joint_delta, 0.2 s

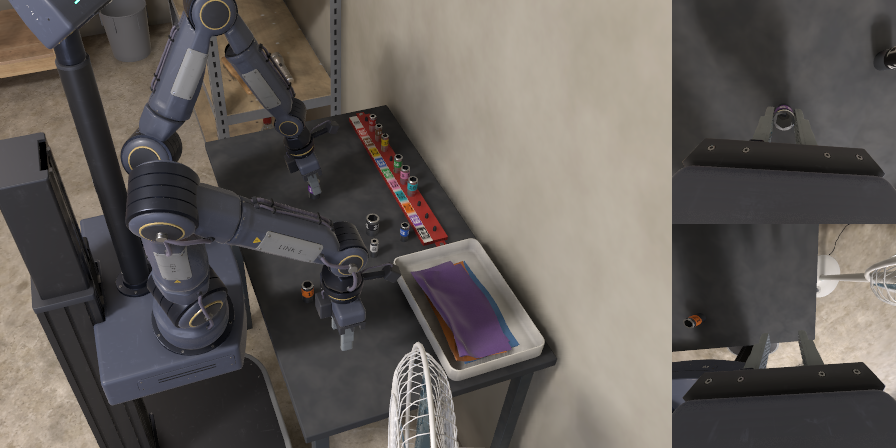R joints -20 -1 -35 124 -25 55 0, 309 -323 169, 0 0 -100, -1 -100 0, 40. L joints -20 33 -25 123 -26 15 23, 423 208 49, 22 0 -97, 0 -100 0, 27. Torso joints 504. Base. Camera 44 -1061 1225, 23 67 -70, 94 -33 0

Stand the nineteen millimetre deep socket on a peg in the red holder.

L489453508494505555492490 B500500500
